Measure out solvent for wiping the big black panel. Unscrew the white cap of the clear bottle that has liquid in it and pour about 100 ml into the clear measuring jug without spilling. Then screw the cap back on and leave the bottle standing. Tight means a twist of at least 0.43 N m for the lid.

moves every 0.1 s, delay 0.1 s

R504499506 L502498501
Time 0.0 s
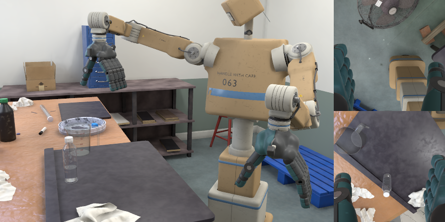C515 R427571623501600500591499458156t500404681i543593684m514593684r486593684l457593684e456518701 L577622478500600500410500544156t500597680i543407683m514407683r486407683l457407683e621584542

R502504504498504498500t500506500i500494500m500494500r500494500l500494500
R499513502495509494500t500511500i500489500m500489500r500489500l500489500
R496524499491515490500t500511500i500489500m500489500r500489500l500489500 L501499501
R494532494487520487500t500510499i500489500m500489500r500489500l500489500
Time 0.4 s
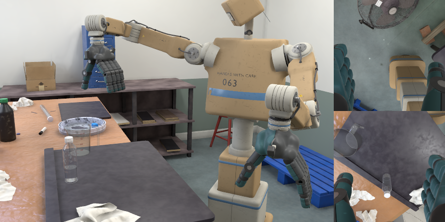C515 R426575622507600495586492450149t500411682i543585684m514585684r486585684l457585684e457518701 L577622477500600500410500544156t500597680i543407683m514407683r486407683l457407683e621584542

R494538489483523484500t500509499i500489500m500489500r500489500l500489500
R495541485479525482500t500510499i500489499m500489499r500489499l500489499
R498542483476526481500t500510499i500490499m500490499r500490499l500490499
R500539483475525481500t500510500i500489500m500489500r500489500l500489500
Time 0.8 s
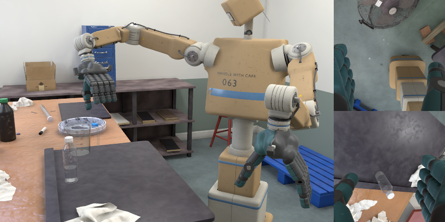C515 R423592614525590465558457430124t500422681i543572684m514572684r486572684l457572684e457520703 L576622478500600500410500544156t500597680i543407683m514407683r486407683l457407683e621584542

R502534484474524482500t500511500i500495500m500495500r500495500l500495500
R503531486473524482500t500510500i500495500m500495500r500495500l500495500
R504527490472525483500t500504500i500496500m500496500r500496500l500496500
R504523493472526483500t500504500
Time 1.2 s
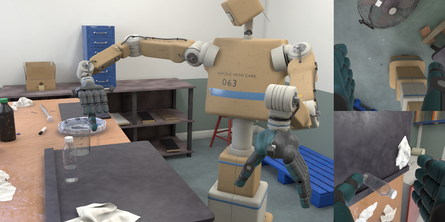C515 R422607606527562426516421440106t500432681i543564683m514564683r486564683l457564683e458535711 L577622478500600500410500544156t500597680i543407683m514407683r486407683l457407683e621584542

R503519496474526483500t500503500i500498500m500498500r500498500l500498500
R504517498474526483500t500509500i500496500m500496500r500496500l500496500
R504515500475526482500t500501500i500499500m500499500r500499500l500499500
R505513501476527481500
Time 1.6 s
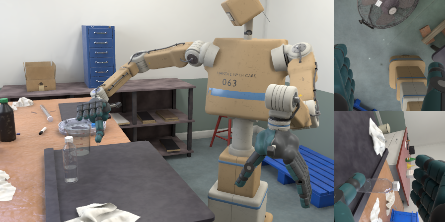C515 R421616604504524403476406476098t500437681i543560683m514560683r486560683l457560683e466558723 L577622478500600500410500544156t500597680i543407683m514407683r486407683l457407683e621584542

R506510499476526480500t500498500i500501500m500501500r500501500l500501500
R506508498476525480500
R506507496476525479500
R505506494476524477500
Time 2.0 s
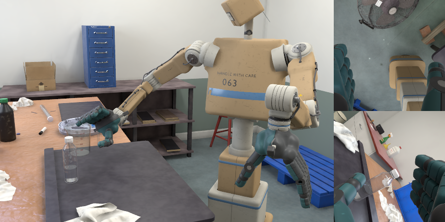C515 R422621603469494405447418522099t500436681i543561684m514561684r486561684l457561684e482585728 L577622478500600500410500544156t500597680i543407683m514407683r486407683l457407683e621584542

R504507492477522476500
R502508490477521476500
R501512488479521475500
R501517486481519475500
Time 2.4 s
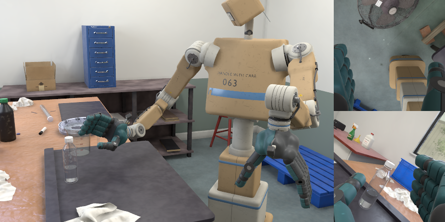C515 R421625600436481426438455564099t500436681i543561684m514561684r486561684l457561684e502609720 L577622478500600500410500544156t500597680i543407683m514407683r486407683l457407683e621584542

R502520485484516476500
R503522486488513478500
R504520488492510482500
R505516490495506487500
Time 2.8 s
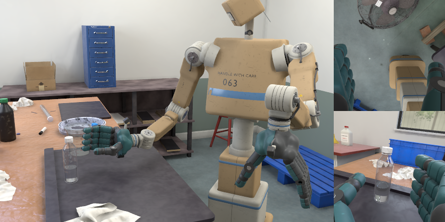C515 R422634594417493445446492584099t500436681i543561684m514561684r486561684l457561684e515623704 L577622477500600500410500544156t500597680i543407683m514407683r486407683l457407683e620584542

R504510494497503492500
hold
R501499500500500499500
hold
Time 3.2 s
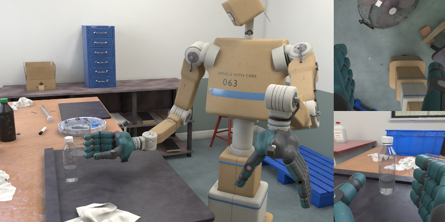C515 R422639592414499449449500586099t500436681i543561684m514561684r486561684l457561684e519626698 L577622478500600500410500544156t500597680i543407683m514407683r486407683l457407683e620584542

Ri500499500m500499500r500499500l500499500
R497499497t500505500i500494500m500494500r500494500l500494500
R490503491t500511500i500489500m500489500r500489500l500489500
R480506483i500490500m500490500r500490500l500490500
